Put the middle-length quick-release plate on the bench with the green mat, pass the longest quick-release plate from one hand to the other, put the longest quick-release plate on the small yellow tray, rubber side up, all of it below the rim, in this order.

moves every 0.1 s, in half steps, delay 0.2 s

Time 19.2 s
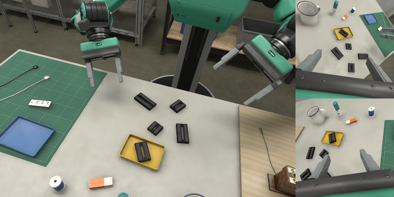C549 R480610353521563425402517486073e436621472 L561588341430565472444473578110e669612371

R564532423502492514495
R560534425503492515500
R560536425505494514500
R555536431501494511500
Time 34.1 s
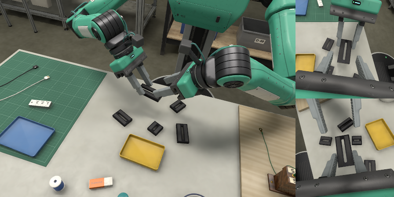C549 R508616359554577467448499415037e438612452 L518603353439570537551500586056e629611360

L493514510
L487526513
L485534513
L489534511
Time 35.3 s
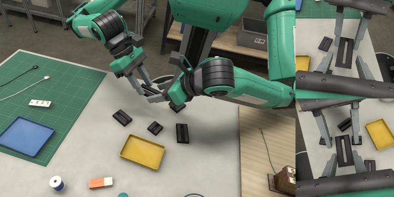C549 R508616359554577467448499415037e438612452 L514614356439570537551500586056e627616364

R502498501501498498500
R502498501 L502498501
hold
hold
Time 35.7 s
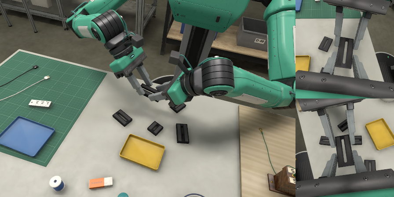C549 R508616359554577467448500414037e438612452 L514614355439570537552500586037e627616364

hold
hold
L502496504
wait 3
R502500501499500502521
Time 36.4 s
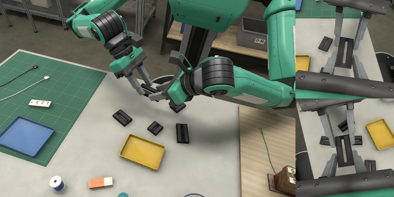C549 R508616359555577467449500414037e438612452 L514613356439570537551500586037e627616364

hold
R502498501500500500500
hold
R498492503
R491484508
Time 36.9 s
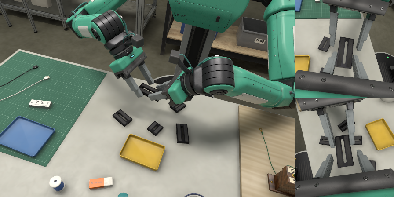C549 R508616359554577467449500414058e438612452 L514613356439570537552500585037e627616364

R478474519500504500500 L505498496
R466462532498508499500 L510498490
R457458540497516498500 L512500474
R454464540495526494500 L511504453500498500500
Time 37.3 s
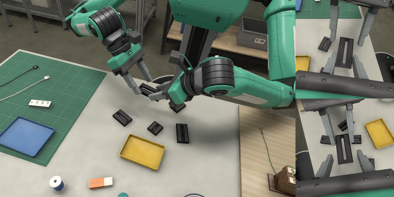C549 R507614360554577467448500414058e436610453 L514613356439570537552500585037e627616364

R457470540493534492500e473502568 L506510429500494500500
R457474540493536492500 L500516409500488500500
R461480538495534494500 L492522398500484500500
R465484536495530494500 L489528393498482499500
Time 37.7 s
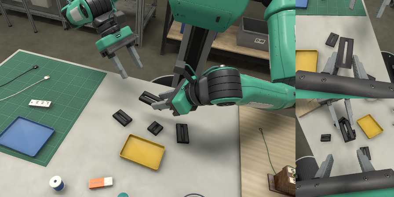C549 R497606368551574457436499423058e429609466 L516614348439570537551500586037e628614362

R472488529495522496500 L488534400498484499500
R480490523497512498500 L491540417498486499500
R489494514498506499500 L494538442498488499500
R498496506500502500500 L498532470
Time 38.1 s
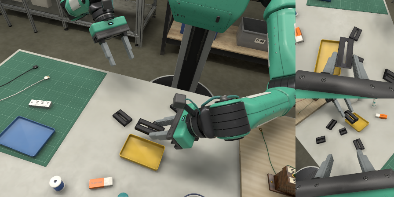C549 R488602376541570441419500442058e425607480 L514621324435570530541499591037e622609360

L500520490499496502500
L501508498
hold
hold
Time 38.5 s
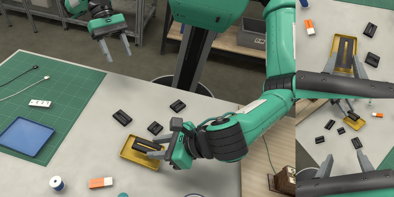C549 R486601377540569440417500444058e424606483 L513628315434570526535499594037e619609360

L498504503
L494512505
L491520505e481510508
L491524505
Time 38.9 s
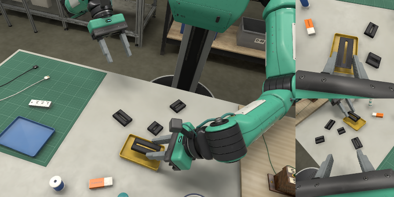C549 R486601377540569440417500444058e424606483 L512628315433570525535499594037e619610360

L494524505
L498522503
L502514501
L503506502
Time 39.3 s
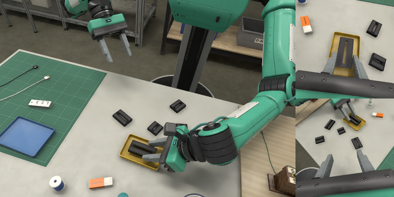C549 R486601377540569440417500444058e424606483 L510634316433570525535499594037e617612362

hold
hold
hold
L502498501500500500510
L502498501500500500508
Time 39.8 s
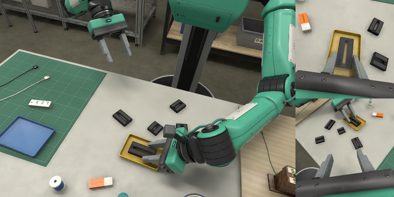C549 R486601377540569440417500444058e424606483 L510636316433570525535499594037e617613362

hold
hold
L503494500
L503486500
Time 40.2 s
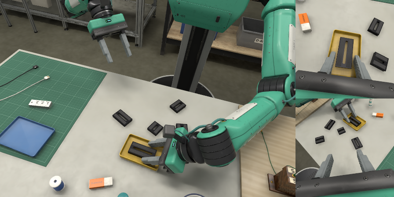C549 R486601377540569440417500444058e424606483 L510636316433570525535499594045e617613362

L506474502
L511462506
L521448509500500500508
L533434513
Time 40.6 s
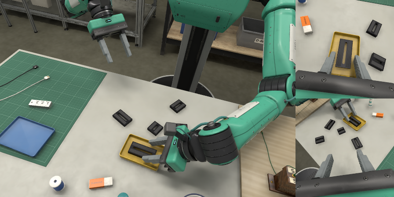C549 R486601377540569440417500444058e424606483 L511632316434570525535499594045e617612362

L548426517500500500517
L559424522
L563430523502500501509
L557444521e541498499
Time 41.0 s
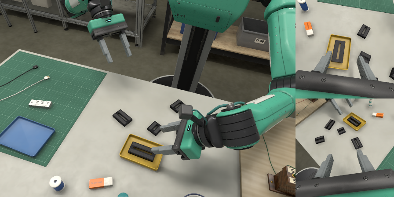C549 R486601377540569440417500444058e424606483 L518619319434571525535500594062e624609360

L543460516500500500509
L529474512
L517486508
L509494505
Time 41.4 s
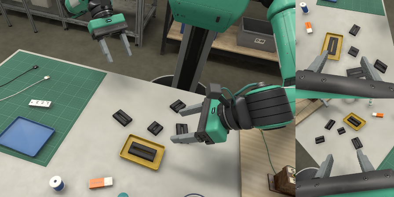C549 R486601377540569440417500444058e424606483 L529608323433571524534500594080e635608359

L503498502
hold
hold
hold
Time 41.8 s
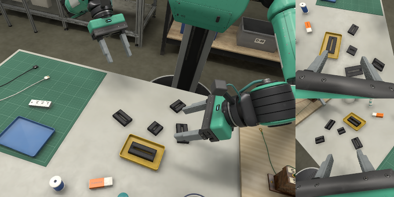C549 R486601377540569440417500444058e424606483 L531607324433570525534500594080e637608359

hold
hold
hold
hold
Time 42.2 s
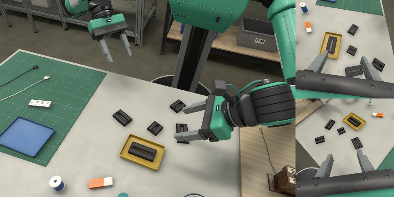C549 R486601377540569440417500444058e424606483 L530607324433570525535500594080e637608359

hold
hold
hold
hold
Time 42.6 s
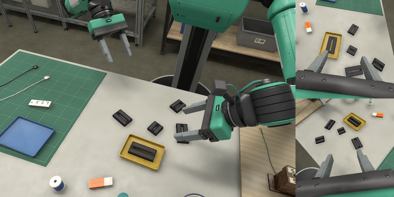C549 R486601377540569440417500444058e424606483 L530607324433570525535500594080e636608359

done
